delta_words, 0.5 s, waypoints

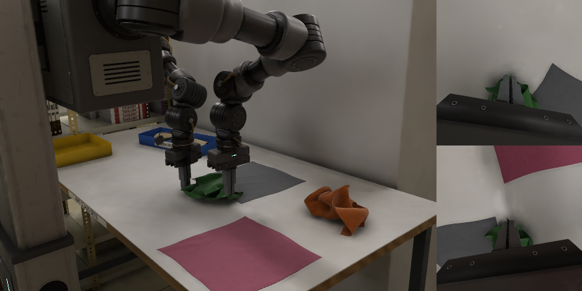R 13 462 1101, -2 100 3, -81 0 -58, 2. L -120 493 1230, 0 100 0, 64 0 77, 3. Base. Camera 514, -1 29 96, 100 4 0

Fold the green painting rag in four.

R left 6 up 61 near 2 tipnear 1 tipright 1 close 2 L left 10 up 67 away 24 cw 7 close 3 B500500500
